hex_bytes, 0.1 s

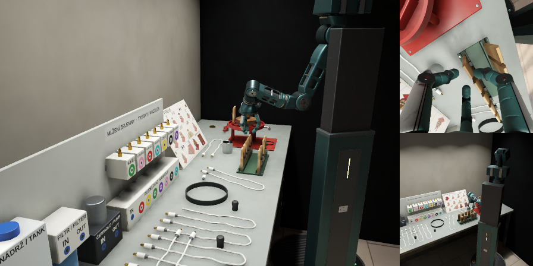R 255 492 1682, 6 100 -2, 22 -3 -97, 34, tips 0 -26 152, 22 13 152, -22 13 152. Base. Camera 637, 0 29 96, 100 1 0

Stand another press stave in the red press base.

7F9800876800800800C42800800800800800800800800800800800800
